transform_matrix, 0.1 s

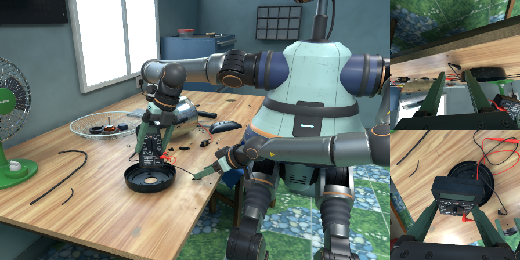R 278 -422 140, 6 -32 -94, -79 57 -24, 69. L 188 -292 37, -28 -75 -59, 95 -32 -4, 42. Camera 983 -30 489, -88 -32 -34, -34 94 0
right matrix: -0.613 -0.788 0.056 0.278 -0.757 0.566 -0.325 -0.422 0.224 -0.242 -0.944 0.140; gripper: 0.069
left matrix: 0.161 0.947 -0.279 0.188 0.573 -0.320 -0.755 -0.292 -0.804 -0.038 -0.594 0.037; gripper: 0.042

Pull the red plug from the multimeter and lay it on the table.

right matrix: -0.613 -0.788 0.056 0.278 -0.757 0.566 -0.326 -0.422 0.225 -0.242 -0.944 0.140; gripper: 0.055
left matrix: -0.016 0.963 -0.268 0.210 0.556 -0.214 -0.803 -0.292 -0.831 -0.162 -0.532 0.059; gripper: 0.039
